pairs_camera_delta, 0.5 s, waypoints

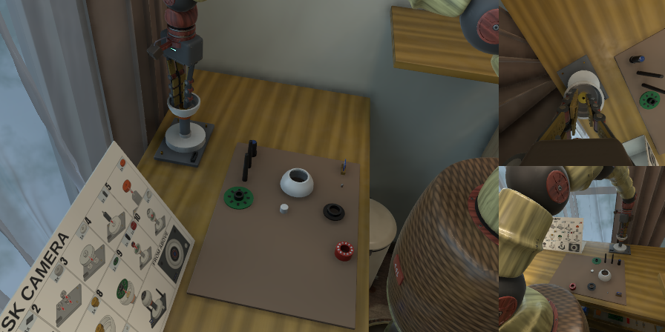R -168 -171 1145, -8 71 70, 78 48 -39, 16. Camera 829, 6 -72 -69

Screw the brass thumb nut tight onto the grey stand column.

position x=+7 y=-21 z=-29 rotation rx=+0.1 ry=-1.2 rz=-1.0 grip=+22
